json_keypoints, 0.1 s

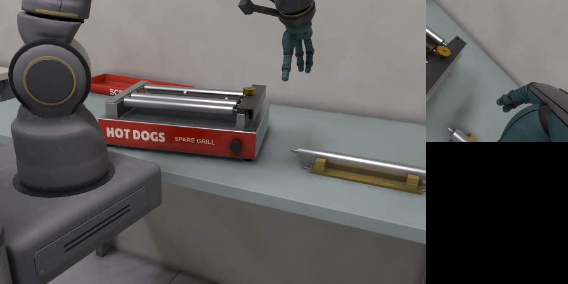R 456 -215 221, 0 0 -100, 100 0 0, 81, tips 13 -10 103, 18 89 104, 3 90 105. Base. Camera -346 -504 398, 80 47 -36, 51 -86 1
{"arm": {"points": [456.2, -215.4, 340.5, 405.8, -215.3, 220.6, 506.4, -215.3, 220.5], "thumb": [12.6, -10.3, 103.3], "index": [17.8, 89.0, 104.3], "middle": [3.4, 89.6, 105.3]}, "base": [0.0, 0.0, 0.000]}

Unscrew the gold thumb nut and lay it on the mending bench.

{"arm": {"points": [456.5, -215.1, 340.5, 406.1, -215.0, 220.5, 506.7, -215.0, 220.5]}, "base": [38.8, -7.4, 0.059]}
